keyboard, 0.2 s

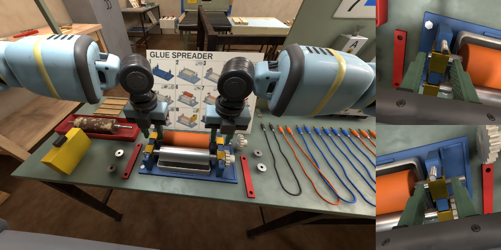R 104 344 270, 1 100 2, 100 -1 -9, 36. L -114 345 291, 0 100 0, 99 0 -10, 36. Base. Head 6 46. Camera 427, 0 72 70, 100 0 0

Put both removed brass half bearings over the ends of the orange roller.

R> r17 q4 L> a1 r17 s1 x3
